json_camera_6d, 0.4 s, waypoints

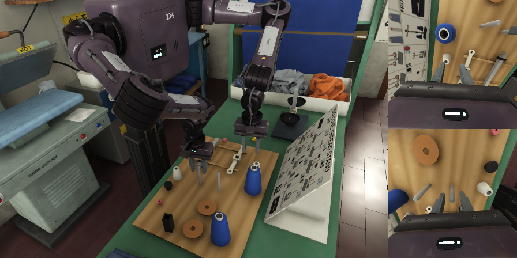R 19 151 941, 9 82 56, -94 -12 33, 36. L 211 73 923, 10 82 57, -94 -12 33, 36. Base. Camera 756, -9 -82 -57
{"right": {"position": [0.019, 0.151, 0.941], "rotation": [-0.340, 0.559, -0.756, -0.936, -0.122, 0.330], "gripper": 0.036}, "left": {"position": [0.211, 0.073, 0.923], "rotation": [-0.341, 0.562, -0.754, -0.935, -0.120, 0.333], "gripper": 0.036}, "base": [0.000, 0.000, 0.000]}

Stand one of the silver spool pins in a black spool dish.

{"right": {"position": [0.019, 0.155, 0.943], "rotation": [-0.339, 0.558, -0.757, -0.936, -0.122, 0.329], "gripper": 0.000}, "left": {"position": [0.211, 0.073, 0.923], "rotation": [-0.340, 0.562, -0.754, -0.935, -0.120, 0.333], "gripper": 0.036}, "base": [0.000, 0.000, 0.000]}
